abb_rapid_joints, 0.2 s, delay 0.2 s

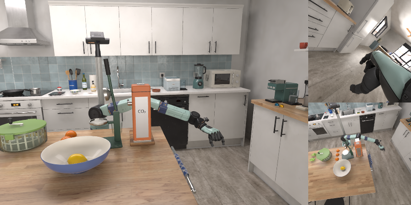R joints -66 73 17 37 -85 40 85, 401 802 831, 35 24 -91, 75 51 42, 47, tips 15 4 124, 15 89 125, 6 43 74, -10 40 66, -21 39 60. Camera 1600 231 1396, -97 12 -22, 13 99 -1
MoveAbsJ [-66.0,73.3,17.2,36.5,-85.3,40.3,85.4], vmax, fine, tool0;
g_MoveTo 47.0;
Set_thumb [15.2,4.2,124.3];
Set_index [14.7,89.2,125.2];
Set_middle [6.1,43.3,74.4];
Set_ring [-10.0,40.0,65.8];
Set_little [-21.4,39.1,59.7];

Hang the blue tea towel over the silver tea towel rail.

MoveAbsJ [-68.6,66.1,16.0,39.7,-85.2,46.0,86.8], vmax, fine, tool0;
g_MoveTo 46.9;
Set_thumb [15.1,4.5,124.3];
Set_index [14.7,89.0,125.2];
Set_middle [6.1,43.3,74.5];
Set_ring [-10.0,39.9,65.7];
Set_little [-20.8,39.2,59.3];
